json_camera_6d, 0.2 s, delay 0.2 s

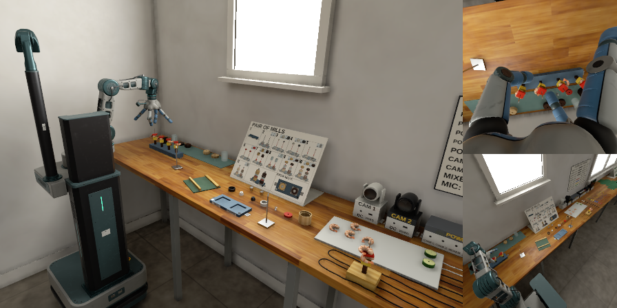R -530 -215 1985, -4 93 37, 13 -36 92, 41, tips 0 -30 157, 124 0 138, 0 30 157, -124 0 138. Base. Camera 1558, 2 -94 -33
{"arm": {"position": [-0.530, -0.215, 1.985], "rotation": [-0.991, -0.088, 0.104, 0.129, -0.360, 0.924], "gripper": 0.041, "thumb": [0.000, -0.030, 0.157], "index": [0.124, 0.000, 0.138], "middle": [0.000, 0.030, 0.157], "ring": [-0.124, 0.000, 0.138]}, "base": [0.000, 0.000, 0.000]}

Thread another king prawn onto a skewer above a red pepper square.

{"arm": {"position": [-0.530, -0.215, 1.985], "rotation": [-0.991, -0.089, 0.104, 0.129, -0.361, 0.924], "gripper": 0.042, "thumb": [0.000, -0.030, 0.157], "index": [0.123, 0.000, 0.139], "middle": [0.000, 0.030, 0.158], "ring": [-0.124, 0.000, 0.138]}, "base": [-0.082, 0.000, 0.000]}
